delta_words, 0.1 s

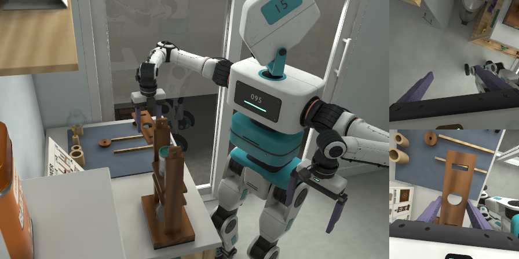R -151 820 1265, -2 100 2, 91 1 41, 71. L 382 775 755, 0 100 0, -69 0 72, 128. Base. Camera 1042, 3 54 84, 100 -5 0

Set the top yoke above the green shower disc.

R right 39 up 30 near 23 tipaway 1 ccw 2 tipright 1 close 10 L right 0 tipaway 0 B500500500
